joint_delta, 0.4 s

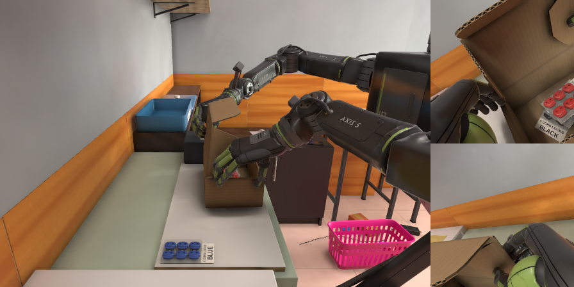R joints 102 51 -114 102 -81 7 -115, 556 -80 151, -1 86 -50, 100 1 1, 5, tips 16 41 121, 21 61 125, 4 63 125, -12 66 120, -27 59 110. L joints 81 49 -85 125 40 -70 84, 486 103 92, 17 -21 -96, -98 5 -19, 67, tips 14 -6 125, 21 -89 125, 4 -89 125, -13 -90 121, -27 -92 108. Torso joints 374. Base. Camera 549 682 384, -1 -94 -34, -100 1 1

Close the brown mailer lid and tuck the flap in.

R450554575514568550392533t500477503i500517500m500513499r500513501l500519500 L499498497495510502495501t501501500i500501501m500500500r500501500l500500500 B500500500
